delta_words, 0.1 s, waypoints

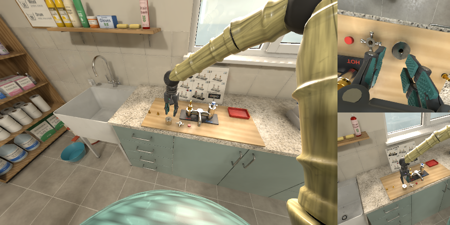R 17 494 567, 0 100 0, -94 0 34, 42. Base. Camera 612, 0 66 75, 100 0 0

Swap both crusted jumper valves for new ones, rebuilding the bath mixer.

R right 70 up 60 away 40 cw 29 B500500500
